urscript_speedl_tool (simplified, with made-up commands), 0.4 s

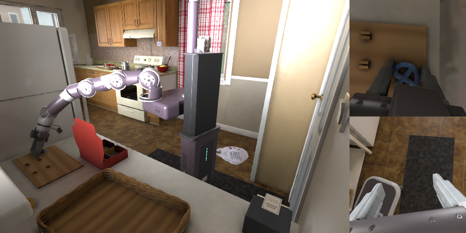R 109 438 1484, -50 85 17, 31 0 95, 94. L -755 541 875, -33 88 -34, -72 0 70, 54. Base. Camera 566, 0 36 93, 100 -1 0

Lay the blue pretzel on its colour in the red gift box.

right: speedl(in_tool([0.000, 0.000, 0.000, 0.00, 0.00, 0.00]), a=5)
right: rq_move(0)
left: speedl(in_tool([0.010, 0.002, -0.022, -0.01, -0.01, 0.01]), a=5)
left: rq_move(115)
set_base([0.000, 0.000, 0.000])
